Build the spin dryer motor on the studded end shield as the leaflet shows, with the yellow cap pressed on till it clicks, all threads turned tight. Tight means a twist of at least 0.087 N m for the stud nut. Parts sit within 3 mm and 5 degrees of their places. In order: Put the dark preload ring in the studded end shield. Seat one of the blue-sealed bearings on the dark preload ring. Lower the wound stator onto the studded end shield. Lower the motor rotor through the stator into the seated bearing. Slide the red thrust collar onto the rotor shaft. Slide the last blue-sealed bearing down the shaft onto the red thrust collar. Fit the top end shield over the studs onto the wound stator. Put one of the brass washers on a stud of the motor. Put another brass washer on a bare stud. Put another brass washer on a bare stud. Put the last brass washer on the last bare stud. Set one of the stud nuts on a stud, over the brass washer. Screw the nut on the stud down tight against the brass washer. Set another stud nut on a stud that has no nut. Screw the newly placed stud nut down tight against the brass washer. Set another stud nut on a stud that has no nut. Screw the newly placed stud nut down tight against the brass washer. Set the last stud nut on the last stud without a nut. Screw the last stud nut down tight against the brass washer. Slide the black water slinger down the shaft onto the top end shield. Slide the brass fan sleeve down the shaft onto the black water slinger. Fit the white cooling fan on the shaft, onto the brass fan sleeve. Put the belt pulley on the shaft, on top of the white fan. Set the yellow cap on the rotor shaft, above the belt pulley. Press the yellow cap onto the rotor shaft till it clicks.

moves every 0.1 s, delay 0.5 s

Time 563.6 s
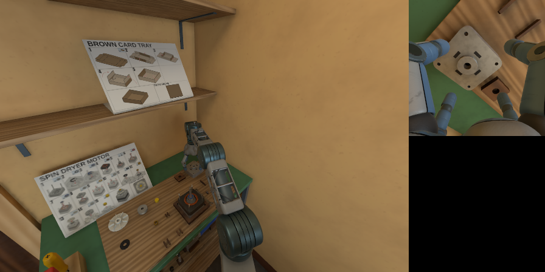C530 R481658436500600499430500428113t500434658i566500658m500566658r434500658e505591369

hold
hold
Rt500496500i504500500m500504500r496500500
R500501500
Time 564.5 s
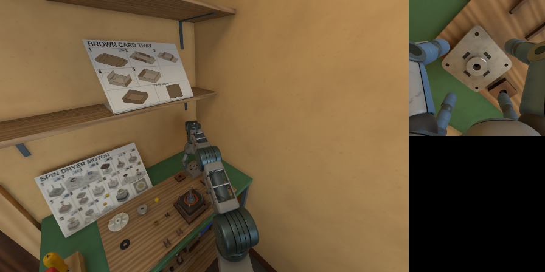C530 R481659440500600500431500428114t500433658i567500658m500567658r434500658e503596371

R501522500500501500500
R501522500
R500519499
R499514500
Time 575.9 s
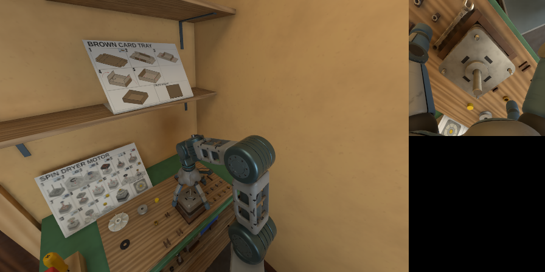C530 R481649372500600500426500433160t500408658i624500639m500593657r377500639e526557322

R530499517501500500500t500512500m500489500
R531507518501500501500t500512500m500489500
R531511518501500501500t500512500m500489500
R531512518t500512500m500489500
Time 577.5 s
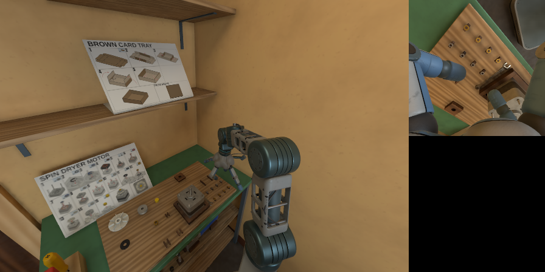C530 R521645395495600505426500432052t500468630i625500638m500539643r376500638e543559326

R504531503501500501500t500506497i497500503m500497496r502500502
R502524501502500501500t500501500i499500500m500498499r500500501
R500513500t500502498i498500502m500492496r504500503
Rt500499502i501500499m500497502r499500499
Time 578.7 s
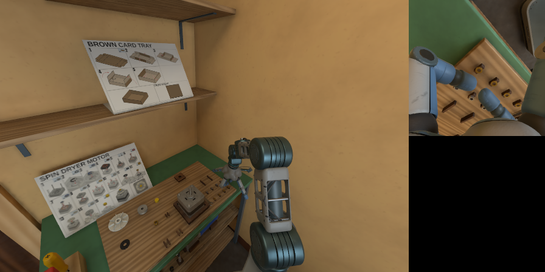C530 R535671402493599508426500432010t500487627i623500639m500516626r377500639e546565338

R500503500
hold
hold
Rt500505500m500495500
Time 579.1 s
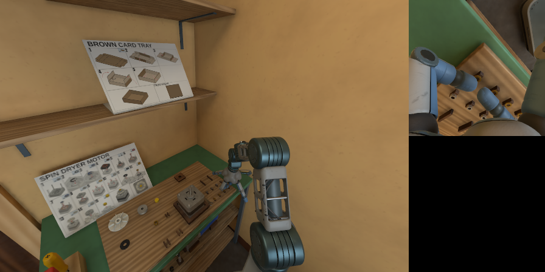C530 R535677402493599508426500432008t500487627i623500639m500514626r377500639e546567341

hold
Rt500505500m500495500
Rt500503500
Rt500501498i499500500m500498497r502500502
Ri497500503m500497496r505500504
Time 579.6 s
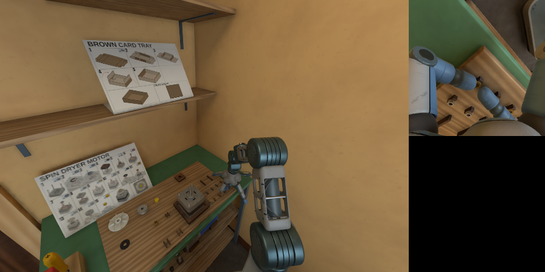C530 R535680402493599508426500432010t500486627i624500639m500515627r376500638e546568343

R500496500i494500505r507500506
R500487499i493500505r507500505
R494479495499501500500i493500505m500498498r506500505
R484475487499504499500i493500505r506500504
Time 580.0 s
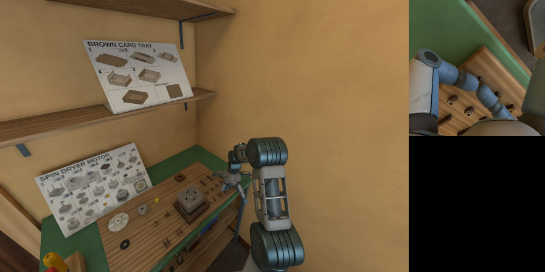C530 R535680402493599508426500432003t500490628i624500638m500512629r376500638e546568343

R474475480498506498500
R467476475498506498500r505500504
R465477472497507498500i496500503
R464477471497507498500
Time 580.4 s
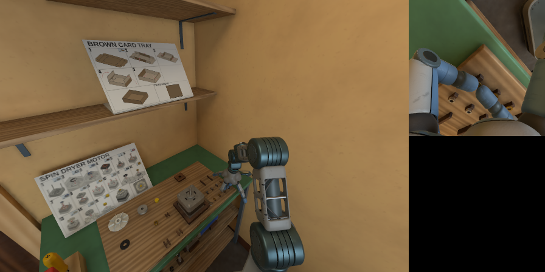C530 R535678402493599508426500432003t500489628i620500642m500511627r381500642e546567341

R464478471497507499500
R464478471497507499500
R465479473497506499500
R467482474497506499500m500498499r499500499
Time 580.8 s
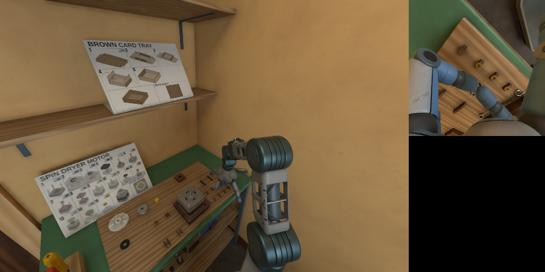C530 R525667394495600507422501438003t500489627i612500647m500511627r388500647e542561332

R472488478497505499500
R479495484498504499500
R487500491498503499500r501500501
R495501496
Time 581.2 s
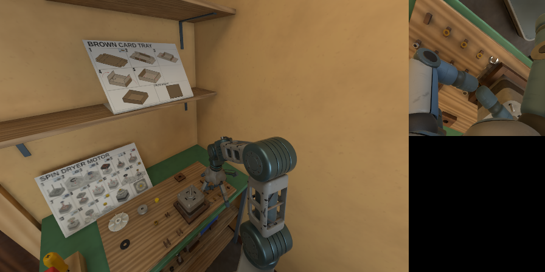C530 R509657382498600504415500447003t500489627i609500649m500511627r390500649e537557321

hold
R500500500r499500499
hold
R500501500
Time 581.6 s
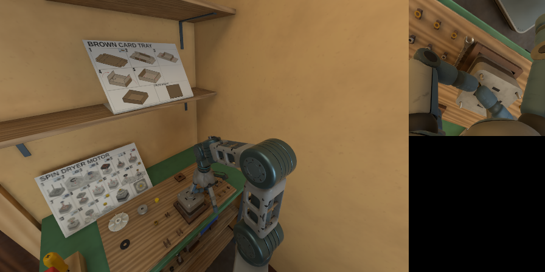C530 R497651372500600501411501454003t500489627i609500650m500511627r389500649e534556317

R500503500r501500500
R500505500
R500505501
R500505501
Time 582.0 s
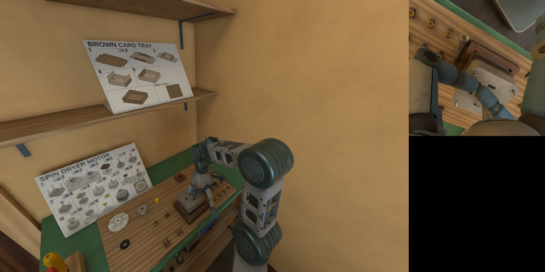C530 R496651371500600500411500455003t500489627i609500650m500511628r390500650e533556317

R500505500
R500505500
R500506500
R500506500
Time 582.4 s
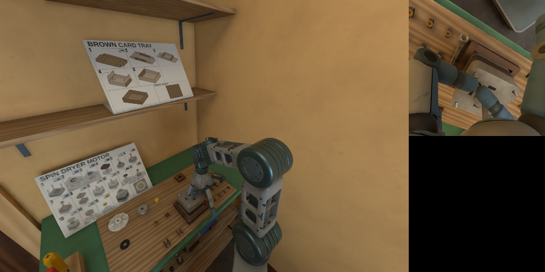C530 R496653371500600500411500455003t500489627i609500650m500511628r390500649e533556318

R500505500
R500505500
R500506500
R500506500
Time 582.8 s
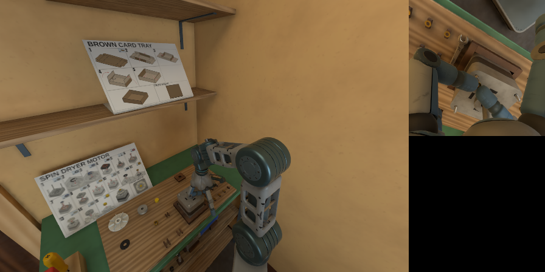C530 R496655371500600500411500455003t500489627i609500650m500511628r391500649e533556319

R500506500
R500504500
hold
hold
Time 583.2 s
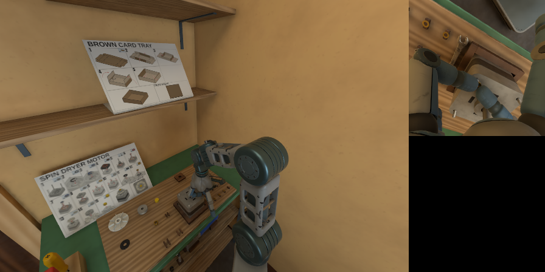C530 R496657371500600500411500455003t500489627i609500650m500511628r391500649e532557320

hold
Rt500501500m500499500
Rt500499500m500501500
R500498500t500496500m500504500
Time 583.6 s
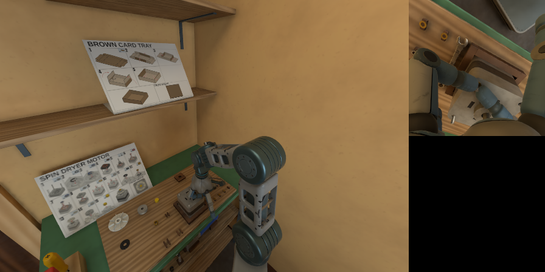C530 R496660371500600500411500455003t500489627i609500650m500511628r391500649e531557321

R500488500
R502477501
R511478508502497501500i507500495r493500495
R523486517503494502500t500499500i511500492r490500493
R532502525503493502500i512500491r490500493e515502505
R536518528504492502500i509500493r492500494
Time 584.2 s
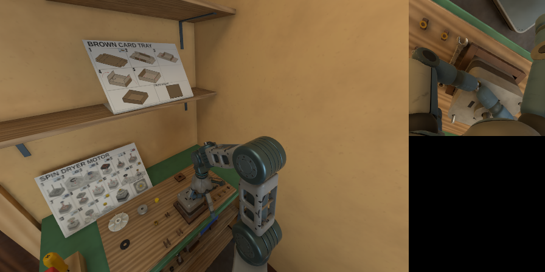C530 R496659371500600500411500455007t500487627i609500650m500513628r391500649e531557321

R538526529504491503500r494500495
R537526529505491503500i503500497
R535525527505492503500r497500497
R531524523504493503500
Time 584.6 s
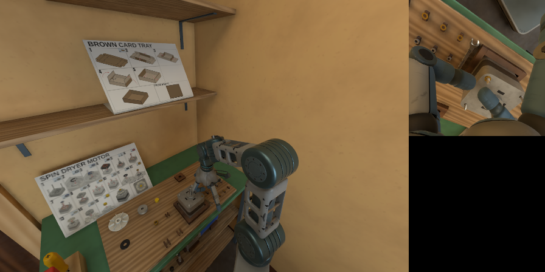C530 R503651376498600503414500450011t500485627i616500645m500515628r384500645e536556317

R523522517503494503500i501500499
R514519511503496502500
R507511505502498501500
hold
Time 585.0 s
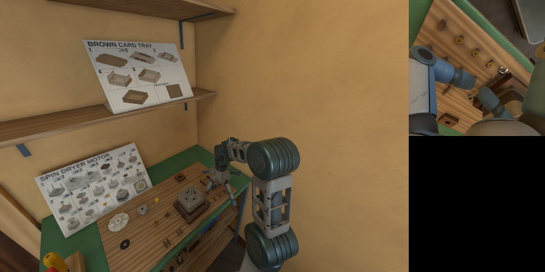C530 R518662389493599508421500439011t500484627i623500639m500515628r377500639e541558324

R500500500
hold
R499502500m500499499
R499510500t500501500m500499500
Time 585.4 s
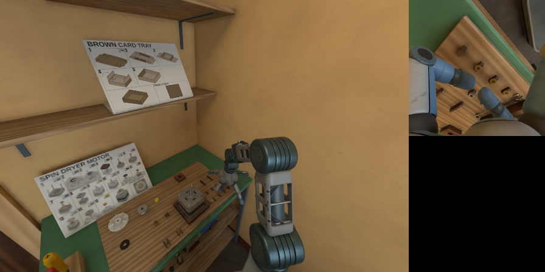C530 R527671395489599511426499433011t500484628i624500638m500515628r376500638e545562332

R500519500
R500520500
R500516500
R500509500
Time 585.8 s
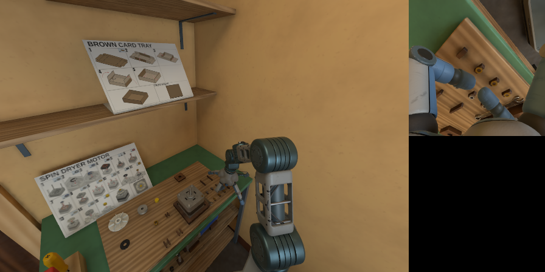C530 R527671396489599511426500432011t500484628i624500638m500515628r376500638e546562333

hold
hold
hold
Rt500505500m500495500
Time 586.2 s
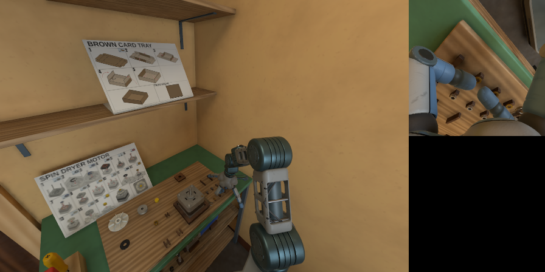C530 R527678396489599511426499432010t500485627i624500638m500514628r376500638e545564336

hold
Rt500505500m500495500
Rt500501500m500499500
Rt500501498i498500502m500498497r501500501
Ri494500505r503500503
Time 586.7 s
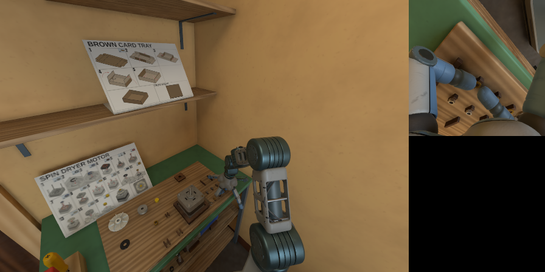C530 R527680396489599511426500432010t500485627i624500638m500514628r376500638e544565338

R500495500t500502498i493500506m500496497r505500504
R500485500i493500505m500497498r506500505
R497473499500501499500i493500505r507500505
R491463496499502499500i494500505r505500504
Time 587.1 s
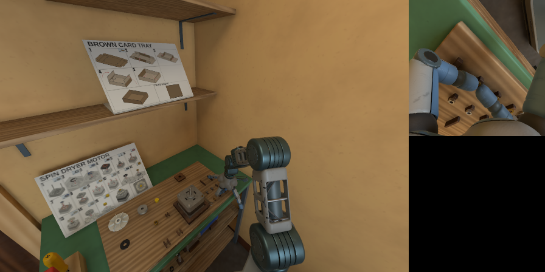C530 R527680396489599512426500432003t500489629i624500638m500511629r376500638e544565338

R481460493498504498500
R470463489498505498500i496500503r503500503
R460469485497505498500r504500503
R454475482497505498500i499500501r505500504
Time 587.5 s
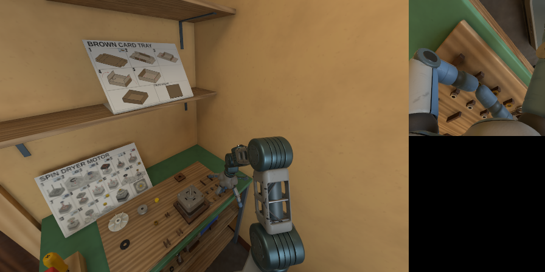C530 R527675396489599512426500433002t500489628i617500644m500511628r381500642e545564336

R452479482497505498500i498500501
R451480482497504498500
R452480482497504498500i501500499
R452480482497505499500i499500500
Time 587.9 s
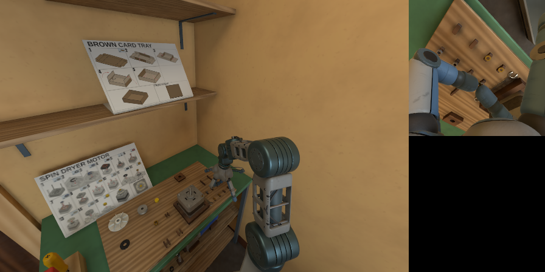C530 R517659392492599510422500437002t500489628i611500648m500511628r386500646e542559326

R452481482497505499500
R452482482497505498500
R456493483497504498500
R463511486497504499500
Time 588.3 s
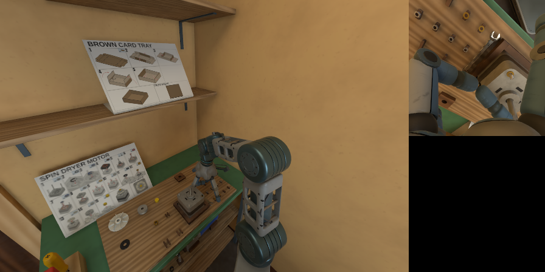C530 R497649384496600507418501443002t500489628i609500650m500511628r390500649e534557322

R474523491498504500500
R487525496498503500500e489505511
R496518498
R501508500
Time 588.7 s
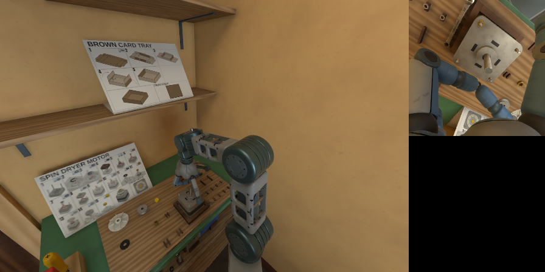C530 R476642376499600504414501450002t500489628i608500650m500511628r390500649e525557322

hold
R500500500
hold
R500501500
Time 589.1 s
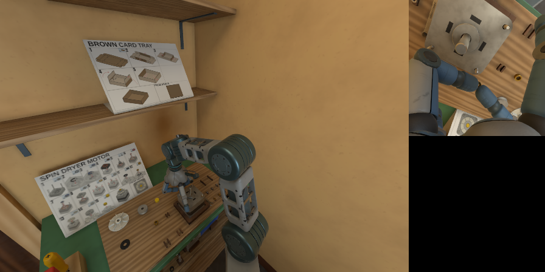C530 R467650373500600500411500454002t500489628i608500650m500511628r390500649e516558326

R500503500
R500505501
R500505501
R500505500
R501505500
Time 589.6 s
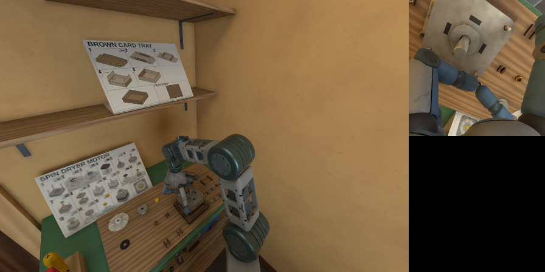C530 R467652373500600500411500454002t500489628i608500650m500511628r390500649e516559327

R501506500
R500506500
R500506500
R500505500
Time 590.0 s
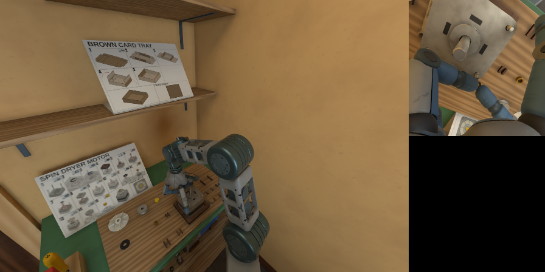C530 R467653373500600500411500454002t500489628i608500650m500511628r390500649e515559327

R500505500
R500506500
R500506500
R500505500
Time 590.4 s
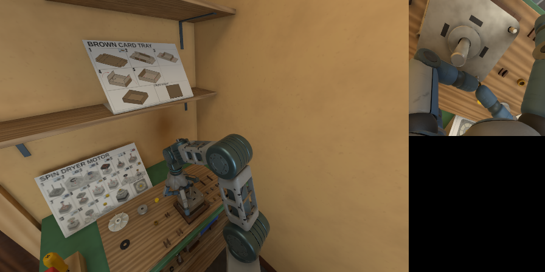C530 R467656373500600500411500454002t500489628i608500650m500511628r390500649e515560328

R500504500
hold
hold
Ri501500500
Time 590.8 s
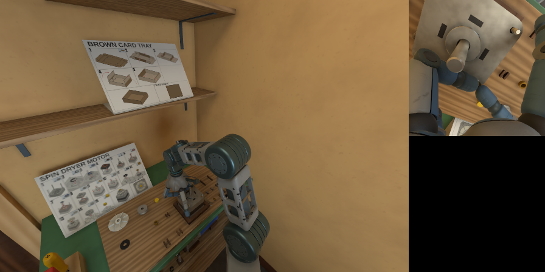C530 R467658373500600500411500454002t500489628i608500650m500511628r390500649e514560329

Rt500501499m500499499
Rt500499500i499500500m500501500
R500498500t500497500i499500500m500503500
R500488500t500495500m500505500
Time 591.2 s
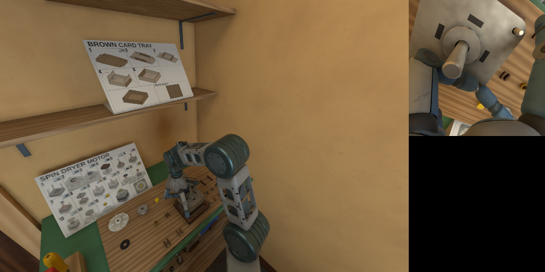C530 R467660373500600500411500454002t500489628i608500650m500511628r390500649e513560329

R501476500
R503464500501499500500i507500496r494500496
R508459502502497501500i509500494r490500493
R521466506502496501500i510500493r490500492
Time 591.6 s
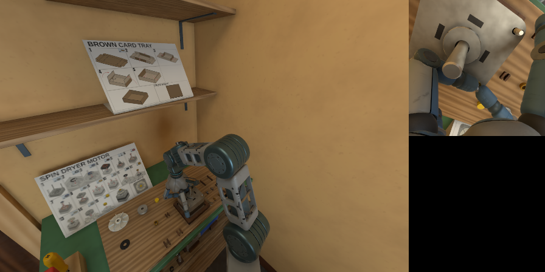C530 R467660373500600500411500454003t500489628i609500650m500511628r390500649e513560329

R535478511502495501500i510500492r493500494
R543495514502495501500r494500495
R546510514502495501500i505500496r496500496
R546517514502495501500i503500498
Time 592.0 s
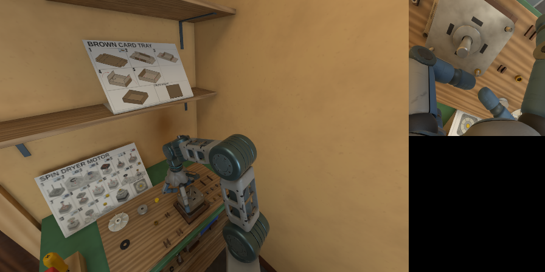C530 R467650373499600501411500454012t500484628i609500649m500515628r389500649e517559326

R547518515503495501500
R547518514503495502500r499500499
R546519514502495502500
R543524513502495501500
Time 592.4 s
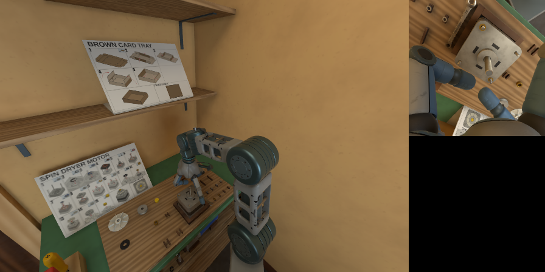C530 R483641378497600505415500447012t500484628i622500640m500516628r378500640e527557321

R539529512503495501500
R530533509503496502500
R520535506502497502500
R509531503502497501500
